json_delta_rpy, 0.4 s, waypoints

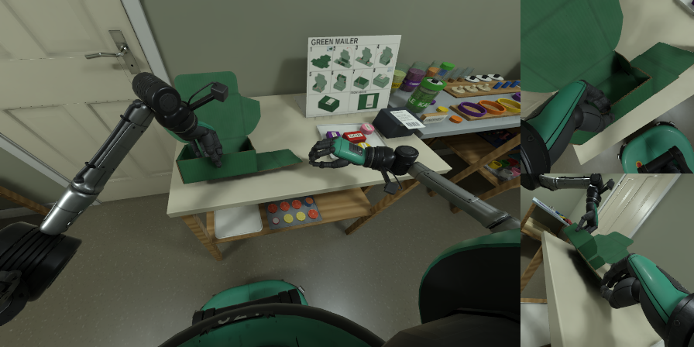R 457 -264 66, 33 57 -75, 38 64 66, 0, tips 16 43 121, 21 57 124, 4 60 124, -13 62 122, -28 64 109. L 471 29 110, -39 -22 -89, -92 12 37, 0, tips 16 -41 124, 21 -54 123, 7 -52 125, -12 -50 121, -28 -51 109. Base. Head -11 45. Camera 138 -16 477, 59 -14 -79, -19 -98 3

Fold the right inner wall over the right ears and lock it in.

{"right": {"position": {"x": -0.5, "y": 4.7, "z": -14.7}, "grip": 0.15, "thumb": {"thumb_x": -1.2, "thumb_y": -10.7, "thumb_z": 4.0}, "index": {"index_x": 0.0, "index_y": 5.1, "index_z": 1.3}, "middle": {"middle_x": 0.0, "middle_y": 1.6, "middle_z": 1.1}, "ring": {"ring_x": 0.0, "ring_y": 0.4, "ring_z": 0.0}, "little": {"little_x": 0.1, "little_y": 0.0, "little_z": 0.0}}, "left": {"position": {"x": 0.0, "y": 0.2, "z": -0.2}, "rotation": {"roll": 0.1, "pitch": 0.0, "yaw": 0.0}, "grip": 0.01, "thumb": {"thumb_x": -0.9, "thumb_y": -27.1, "thumb_z": -13.3}, "index": {"index_x": -1.0, "index_y": 13.0, "index_z": -6.0}, "middle": {"middle_x": -2.0, "middle_y": 14.0, "middle_z": -8.0}, "ring": {"ring_x": -0.2, "ring_y": 1.6, "ring_z": -1.3}, "little": {"little_x": 0.1, "little_y": -0.1, "little_z": 0.0}}, "base": {"forward": 0.0, "left": -0.1, "turn_left": 0.0}}
